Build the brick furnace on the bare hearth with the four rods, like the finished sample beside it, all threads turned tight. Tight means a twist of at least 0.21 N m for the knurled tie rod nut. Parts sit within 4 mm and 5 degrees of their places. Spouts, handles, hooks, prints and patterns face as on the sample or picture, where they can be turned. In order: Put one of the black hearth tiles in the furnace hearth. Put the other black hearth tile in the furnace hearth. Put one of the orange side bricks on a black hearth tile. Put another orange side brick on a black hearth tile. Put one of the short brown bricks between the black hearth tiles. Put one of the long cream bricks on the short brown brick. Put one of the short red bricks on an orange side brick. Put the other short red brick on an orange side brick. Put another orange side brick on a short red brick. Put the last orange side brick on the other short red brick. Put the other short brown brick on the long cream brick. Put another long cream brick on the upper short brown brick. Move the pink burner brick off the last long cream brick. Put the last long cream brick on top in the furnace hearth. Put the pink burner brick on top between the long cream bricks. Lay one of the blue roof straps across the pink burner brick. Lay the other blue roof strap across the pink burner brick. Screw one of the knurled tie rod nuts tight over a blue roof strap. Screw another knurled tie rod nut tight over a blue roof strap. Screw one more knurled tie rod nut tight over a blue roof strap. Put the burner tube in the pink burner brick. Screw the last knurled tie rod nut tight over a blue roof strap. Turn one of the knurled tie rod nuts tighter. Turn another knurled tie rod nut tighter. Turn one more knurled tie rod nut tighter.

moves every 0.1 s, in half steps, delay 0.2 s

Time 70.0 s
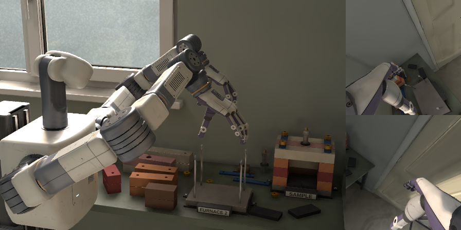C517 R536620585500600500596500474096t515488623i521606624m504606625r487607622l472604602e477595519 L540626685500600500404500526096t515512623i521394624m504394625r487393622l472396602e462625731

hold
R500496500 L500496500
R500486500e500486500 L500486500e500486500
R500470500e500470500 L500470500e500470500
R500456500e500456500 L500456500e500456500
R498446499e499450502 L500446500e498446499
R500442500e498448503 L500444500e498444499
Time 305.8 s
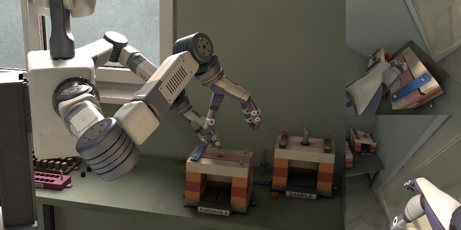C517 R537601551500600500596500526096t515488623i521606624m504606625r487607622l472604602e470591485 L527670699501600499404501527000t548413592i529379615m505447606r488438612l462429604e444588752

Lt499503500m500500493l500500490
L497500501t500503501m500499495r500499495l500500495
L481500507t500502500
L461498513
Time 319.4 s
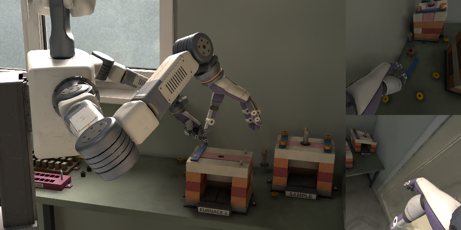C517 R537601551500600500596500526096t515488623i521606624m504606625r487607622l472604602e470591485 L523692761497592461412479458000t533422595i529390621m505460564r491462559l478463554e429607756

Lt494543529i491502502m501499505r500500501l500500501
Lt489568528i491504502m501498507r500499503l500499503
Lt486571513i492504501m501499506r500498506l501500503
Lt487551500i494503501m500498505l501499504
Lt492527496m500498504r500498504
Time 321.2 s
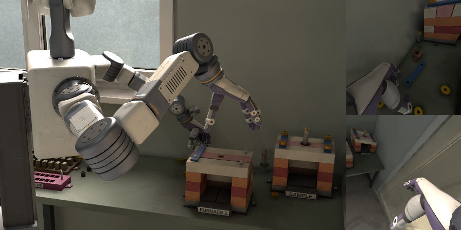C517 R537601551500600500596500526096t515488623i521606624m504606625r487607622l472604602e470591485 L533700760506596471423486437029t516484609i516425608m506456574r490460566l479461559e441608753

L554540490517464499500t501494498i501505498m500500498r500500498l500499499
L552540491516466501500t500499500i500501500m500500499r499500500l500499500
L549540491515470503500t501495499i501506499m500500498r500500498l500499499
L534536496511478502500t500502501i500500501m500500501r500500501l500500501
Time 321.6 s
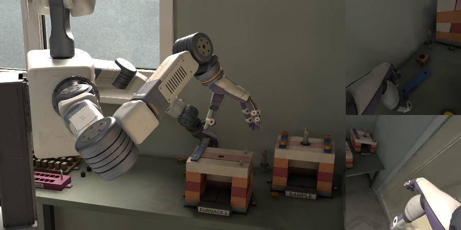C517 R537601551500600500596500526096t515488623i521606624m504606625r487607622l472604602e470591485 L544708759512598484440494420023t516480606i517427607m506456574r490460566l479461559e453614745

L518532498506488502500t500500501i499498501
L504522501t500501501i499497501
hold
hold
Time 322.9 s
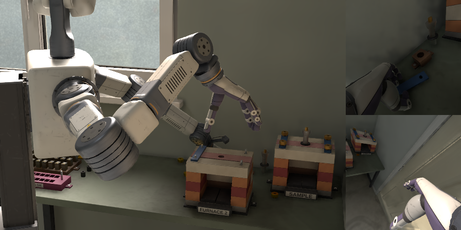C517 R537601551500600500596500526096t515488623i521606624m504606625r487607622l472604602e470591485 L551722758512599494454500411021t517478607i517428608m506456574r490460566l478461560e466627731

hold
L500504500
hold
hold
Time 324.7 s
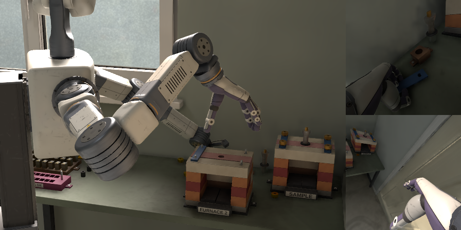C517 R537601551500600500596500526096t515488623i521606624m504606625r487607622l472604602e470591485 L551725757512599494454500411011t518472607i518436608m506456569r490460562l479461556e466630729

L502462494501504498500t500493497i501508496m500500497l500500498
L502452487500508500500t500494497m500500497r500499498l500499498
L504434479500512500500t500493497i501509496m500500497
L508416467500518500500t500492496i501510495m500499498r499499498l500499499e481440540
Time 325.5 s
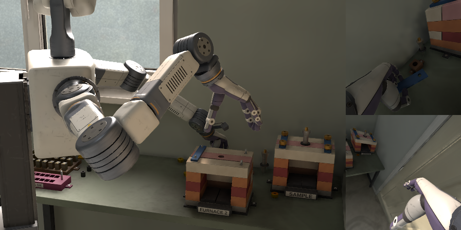C517 R537601551500600500596500526096t515488623i521606624m504606625r487607622l472604602e470591485 L553702750512599492441501420012t518472607i517436608m506455563r490459557l478459552e461614740

L516408432499538502500e490452515
L517420430498540499500e493454510
L517430430498540499500e499462504
L517438427500540500500e506468499
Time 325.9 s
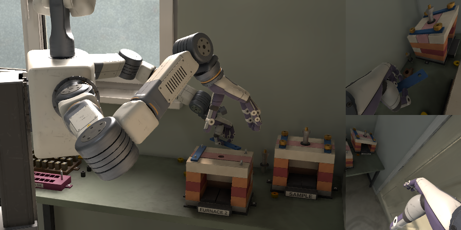C517 R537601551500600500596500526096t515488623i521606624m504606625r487607622l472604602e470591485 L556683737509599490423501436012t518472607i517436608m506455563r490457556l478458551e458604745

L517442427500540500500e511470495
L517444427499542502500
L517444427499540502500
L517444427498540499500
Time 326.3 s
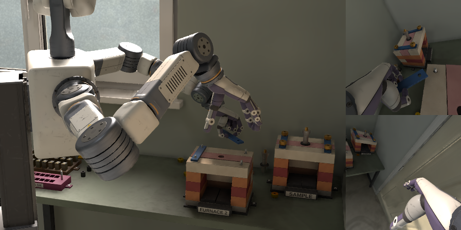C517 R537601551500600500596500526096t515488623i521606624m504606625r487607622l472604602e470591485 L559671722506599488408501460012t518472607i517436608m506455563r490457556l478458551e459597745

L517452427498540499500
L517464427500540500500
L516488429500540500500e533498476
L516512429500540500500
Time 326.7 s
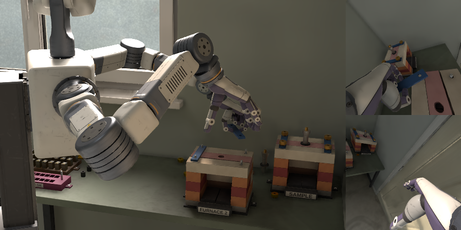C517 R537601551500600500596500526096t515488623i521606624m504606625r487607622l472604602e470591485 L562661708502599486401500487012t518472607i517436608m506455563r490457556l478458551e462593743

L517536430500540500500
L516552432500538500500
L513552447500530500500
L508546467500520500500
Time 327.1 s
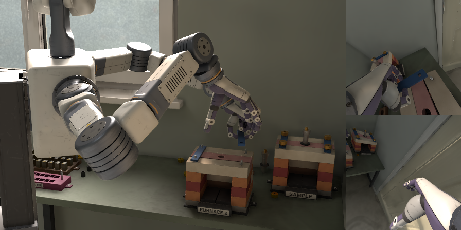C517 R537601551500600500596500526096t515488623i521606624m504606625r487607622l472604602e469590484 L566664693498599486401500515012t518472607i517436608m506455563r490457556l478458551e469595737

L503530485
L499514494
hold
L499498502
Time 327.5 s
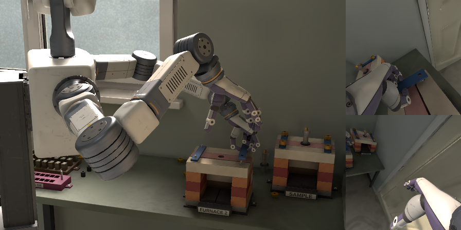C517 R537601551500600500596500526096t515488623i521606624m504606625r487607622l472604602e469590484 L567673687496599486404500527012t518472607i517436608m506455563r490457556l478458551e473602733

hold
hold
hold
L500502500497504501500
L500506500496506499500
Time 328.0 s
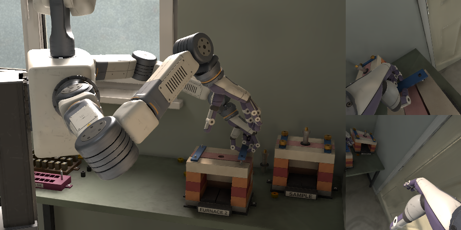C517 R537601551500600500596500526096t515488623i521606624m504606625r487607622l472604602e469590484 L567673687496599486404500527012t518472607i517436608m506455563r490457556l478458551e473602733

L501508498496504499500
L501506498
L500504500
hold
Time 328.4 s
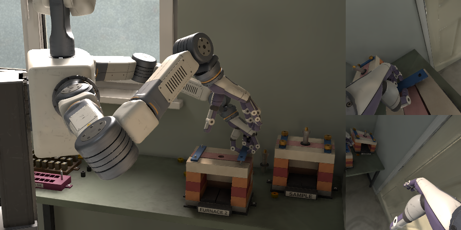C517 R537601551500600500596500526096t515488623i521606624m504606625r487607622l472604602e469590484 L567674687496599484404501529012t518472607i517436608m506455563r490457556l478458551e473604732

hold
L500498500
hold
L500500500
L500502500
L500504500
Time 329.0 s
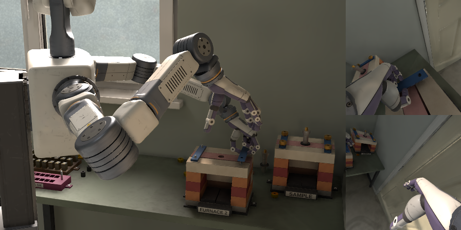C517 R537601551500600500596500526096t515488623i521606624m504606625r487607622l472604602e469590484 L567675687496599484404501529012t518472607i517436608m506455563r490457556l478458551e473605732

L500506500
hold
hold
hold
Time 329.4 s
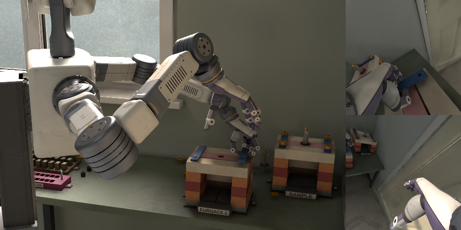C517 R537601551500600500596500526096t515488623i521606624m504606625r487607622l472604602e469590484 L567676687496599484404501529012t518472607i517436608m506455563r490457556l478458551e473606732

hold
hold
L498498499
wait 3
L500504500
L500512500e508502496
L498518499
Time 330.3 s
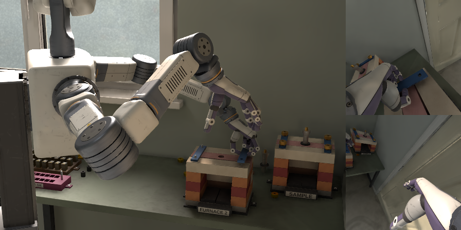C517 R537601551500600500596500526096t515488623i521606624m504606625r487607622l472604602e469590484 L567676687496599484404501529012t518472607i517436608m506455563r490457556l478458551e473606732

L500514500
L500508500
hold
hold
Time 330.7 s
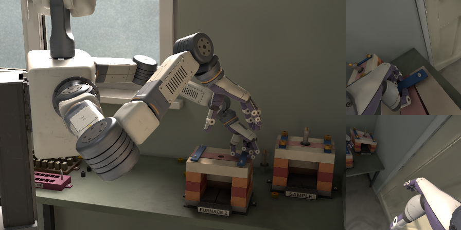C517 R537601551500600500596500526096t515488623i521606624m504606625r487607622l472604602e470591485 L567679687496599484404501529012t518472607i517436608m506455563r490457556l478458551e473607732

hold
L499500497t499496498i501505498
Lt500499500i500501500
L500498500t500502500i500498500
L500498500t500505501i500496499
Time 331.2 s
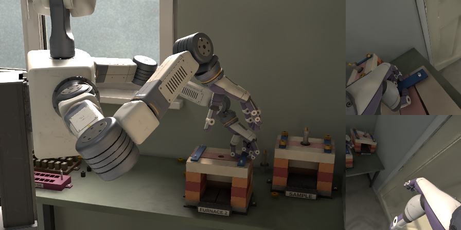C517 R537601551500600500596500526096t515488623i521606624m504606625r487607622l472604602e470591485 L567680687496599484404501529012t518472607i517436608m506455563r490457556l478458551e474607731

Lt499509501i499492499m500501503r500501502l500501501
Lt499506499m500501506r500502504l501503503
Lt499502499i499496500r500501503l500501504
Lt500499499m500500506r500501506l500501503
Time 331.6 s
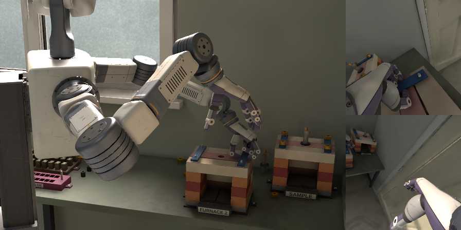C517 R537601551500600500596500526096t515488623i521606624m504606625r487607622l472604602e470591485 L567679687496599484404501529019t517477608i517431608m506455563r490457556l478458551e474607731

Lm500500506l500499504
L500498500r500501505l501501504
L500488500r500500502l501501504
L500470500m500500501r500500502
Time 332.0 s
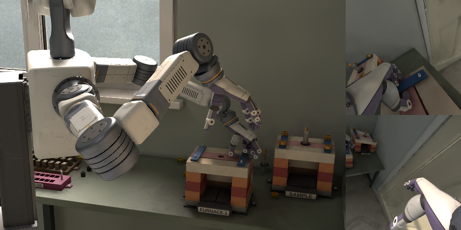C517 R537601551500600500596500526096t515488623i521606624m504606625r487607622l472604602e470591485 L567679687496599484404501529023t517479607i516427608m506456571r490459563l478460556e474607731

L500458500i500501500
L499454502
L499466502
L500482500
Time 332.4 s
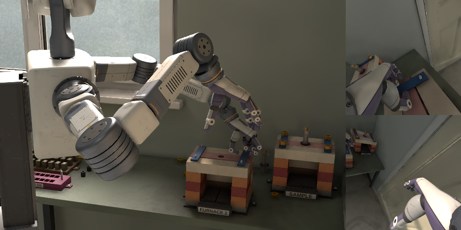C517 R537601551500600500596500526096t515488623i521606624m504606625r487607622l472604602e470591485 L567675687496599484404501529022t517479607i516427608m506456574r490460566l479461559e473605732

hold
hold
hold
hold
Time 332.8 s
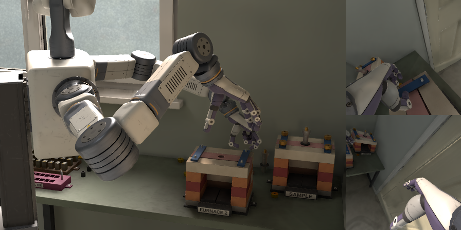C517 R537601551500600500596500526096t515488623i521606624m504606625r487607622l472604602e470591485 L567670687496599484404501529022t517479607i517428608m506456574r490460566l479461560e473602733

hold
Lt500500501i500499502m500500501
Lt501505508i500492510m499500512
Lt502516516i501479516m498486535
Lt500526515i505472513m499463546
Lt498526508i507478505m501443536
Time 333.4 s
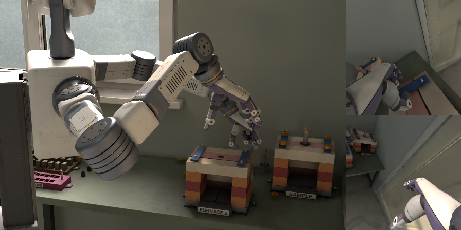C517 R537601551500600500596500526096t515488623i521606624m504606625r487607622l472604602e470591485 L567670687496599484404501529024t517480609i516425612m506457577r490460566l479461560e473602733

Lm502452516
Lt498507499i503496499m502472502
Lt499503499i501498500m500489500
Lm500496500
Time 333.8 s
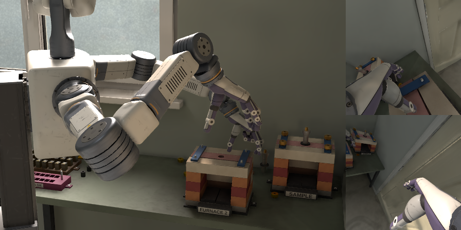C517 R537601551500600500596500526096t515488623i521606624m504606625r487607622l472604602e470591485 L567670687496599484404501529094t516509624i523396624m506404626r490460566l479461560e473602733

hold
L499500502t500494501i500505501m500504500
L492492512500502500500t500483501i500515501m500512500
L484478525503504499500t500484501i500514501m500512500
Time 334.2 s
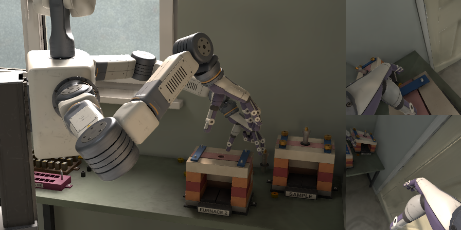C517 R537601551500600500596500526096t515488623i521606624m504606625r487607622l472604602e470591485 L567670687496599484404501529096t515512623i523394624m506394625r490460566l479461560e473602733

L471460543506508499500t500487500i500511500m500512500e466472533
L461446560507510497500t500486500i500511500m500512500e455464543
L454438570507510497500t500486500i500511500m500512500
L449434574508512498500t500492500i500511500m500512500
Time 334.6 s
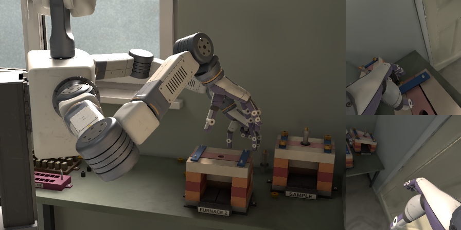C517 R537601551500600500596500526096t515488623i521606624m504606625r487607622l472604602e470591485 L564666691496599486405501532072t515495624i523410626m506407625r490460566l479461560e469600737

L449436574508512498500t500496500i500505500m500511500
L448442579508512498500t500498500i500505500m500505500
L448472579508512498500i500504500m500504500
L451506575507512497500i500503500
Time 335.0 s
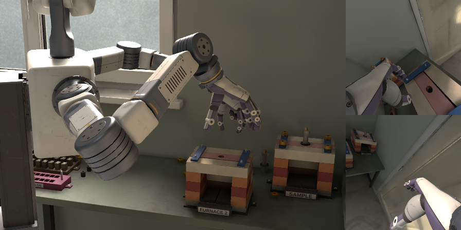C517 R537601551500600500596500526096t515488623i521606624m504606625r487607622l472604602e470591484 L555653706498600492408501539046t515483624i523422626m506422625r490460566l479461560e457594746

L459552559506510499500e461516520
L470584545504508498500t500496499i500503499m500503499
L482602531504506498500t500499500i501500500m500501500
L484610528503504499500
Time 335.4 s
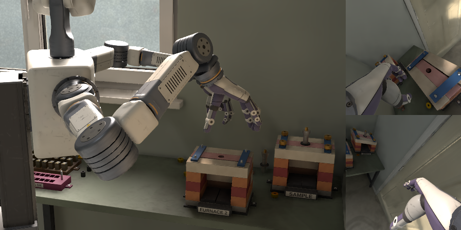C517 R537601551500600500596500526096t515488623i521606624m504606625r487607622l472604602e470591485 L545654721499600497411501546041t515481624i523426626m506426625r490460566l479461560e446595752

L486610522503502499500i500499500m500499500
L488610518503502499500e505544492
L492612512e512548486
L496614507e517552482
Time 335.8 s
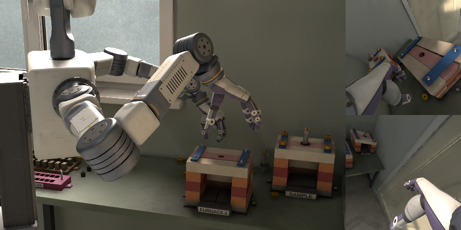C517 R537601551500600500596500526096t515488623i521606624m504606625r487607622l472604602e470591485 L541675727500600499413500549039t515480624i524426625m506427625r490460566l479461560e444604752

L499612502e517558478
L500604500e518556476
L500582500e517544478
L500558500e512536482
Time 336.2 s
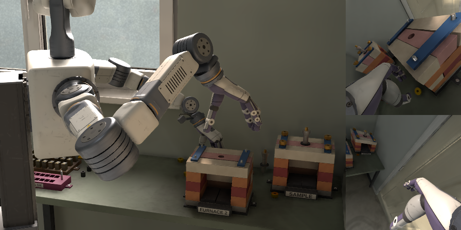C517 R537601551500600500596500526096t515488623i521606624m504606625r487607622l472604602e470591485 L540697729500600500413500550039t515480624i524426625m506426625r490460566l479461560e447614749

L500530500
hold
hold
hold
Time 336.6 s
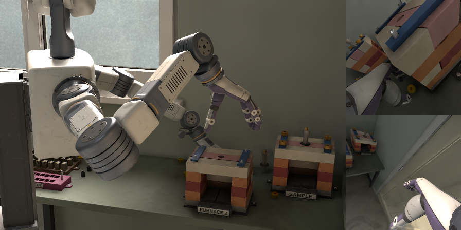C517 R537601551500600500596500526096t515488623i521606624m504606625r487607622l472604602e470591485 L540710728500600500413500550039t515480624i524426625m506426625r490460566l479461560e450622745

L500514500500502500500
L500528500
L498536499
L499532502
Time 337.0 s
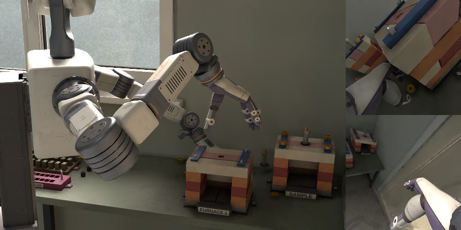C517 R537601551500600500596500526096t515488623i521606624m504606625r487607622l472604602e470591485 L540711729500600500413500550039t515480624i524426625m506426625r490460566l479461560e450623745

L500530500
L500526500
L500516500
hold
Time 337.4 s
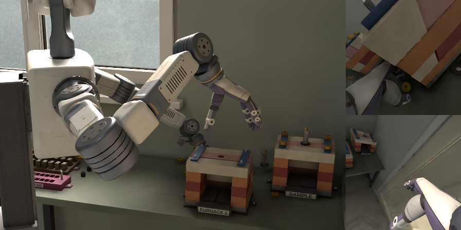C517 R537601551500600500596500526096t515488623i521606624m504606625r487607622l472604602e470591485 L540718728500600500414500550039t515480624i524426625m506426625r490460566l479461560e451628742

hold
hold
Lt500495500i500504500m500504500
hold
Lt500495500i500504500m500504500
